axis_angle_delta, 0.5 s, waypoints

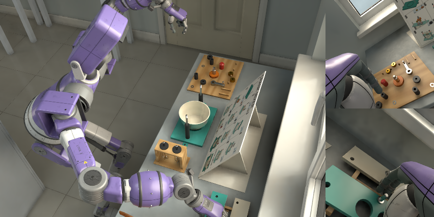R 657 -374 31, 0 0 -100, 99 -17 0, 67, tips 15 6 124, 24 87 125, 6 88 125, -10 40 66. L 402 428 253, 0 0 -100, -100 9 0, 18, tips 15 -24 124, 15 -70 125, 6 -43 74, -10 -40 66. Base. Camera 696 -944 1287, -20 63 -75, 98 20 -8

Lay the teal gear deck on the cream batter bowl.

right position: 0.0 0.0 -0.7; gripper: 4.1; thumb: 0.0 1.7 -0.1; index: -0.1 -1.1 0.0; middle: 0.0 -1.0 -0.1; ring: 0.0 0.0 -0.2
left position: 0.0 0.0 0.0; gripper: 1.8; thumb: 0.0 0.1 0.0; index: -0.1 0.0 0.0; middle: 0.0 0.0 0.0; ring: 0.0 0.0 0.0
